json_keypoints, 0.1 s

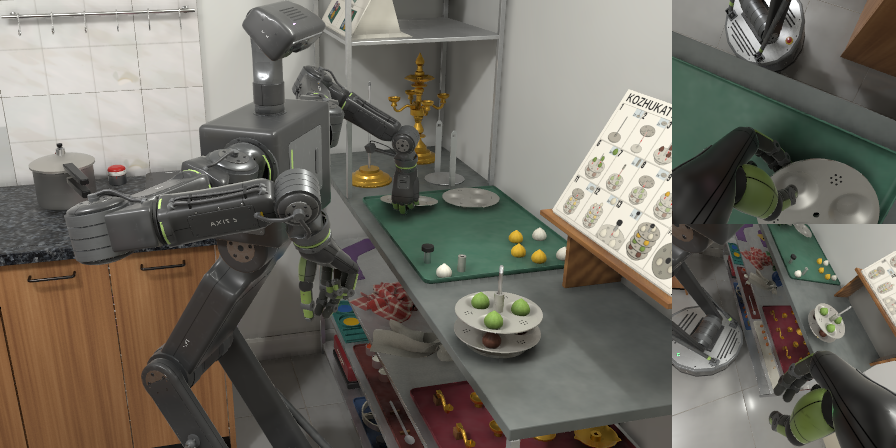R 277 -378 224, -7 -22 -97, 26 94 -23, 18, tips 15 31 124, 23 63 126, 6 63 125, -10 40 66, -21 39 60. L 125 628 41, -7 74 -67, -6 67 74, 14, tips 15 -33 124, 24 -61 125, 6 -63 125, -10 -40 66, -22 -39 59. Base. Camera 701 -1355 800, -34 86 -37, 93 37 -1
{"right": {"points": [284.7, -351.5, 340.5, 271.8, -395.5, 228.0, 281.6, -360.1, 219.3], "thumb": [15.0, 30.6, 124.4], "index": [23.3, 63.4, 125.7], "middle": [6.1, 63.1, 125.3], "ring": [-10.1, 40.4, 66.0], "little": [-21.1, 39.0, 59.7]}, "left": {"points": [134.2, 539.2, 121.7, 124.4, 638.9, 53.4, 126.4, 616.3, 28.5], "thumb": [15.3, -33.3, 123.8], "index": [23.5, -61.4, 125.5], "middle": [6.2, -62.7, 125.1], "ring": [-9.6, -40.3, 65.9], "little": [-21.5, -39.0, 59.4]}, "base": [0.0, 0.0, 0.000]}

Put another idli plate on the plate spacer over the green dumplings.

{"right": {"points": [284.9, -351.9, 340.5, 272.0, -395.7, 227.9, 281.7, -360.5, 219.4], "thumb": [14.9, 31.5, 124.4], "middle": [6.0, 62.8, 125.1], "ring": [-10.2, 40.7, 65.9], "little": [-20.8, 39.0, 59.6]}, "left": {"points": [134.5, 539.3, 121.6, 125.1, 634.5, 48.5, 126.3, 621.1, 33.6], "thumb": [17.3, -52.9, 116.1], "index": [22.0, -50.6, 121.3], "middle": [5.2, -52.0, 120.9], "ring": [-9.6, -40.3, 63.3], "little": [-20.4, -39.0, 56.9]}, "base": [-0.1, 0.2, 0.000]}
